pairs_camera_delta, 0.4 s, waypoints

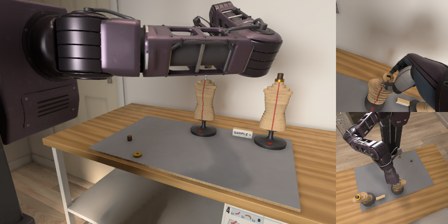R 156 -180 785, -30 81 50, 59 -25 77, 13, tips 12 21 104, 12 57 105, 6 38 53, -9 36 47, -18 35 43. Base. Camera 360, -1 -95 -31

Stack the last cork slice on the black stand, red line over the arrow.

position x=-3 y=+2 z=+7 rotation rx=-0.4 ry=+2.6 rz=+0.6 grip=-13 thumb thumb_x=+2 thumb_y=+12 thumb_z=-3 index index_x=+2 index_y=-11 index_z=-4 middle middle_x=+0 middle_y=+0 middle_z=+0 ring ring_x=+0 ring_y=-1 ring_z=+1 little little_x=+0 little_y=+0 little_z=+0 | base forward=+0 left=+0 turn_left=+0.0
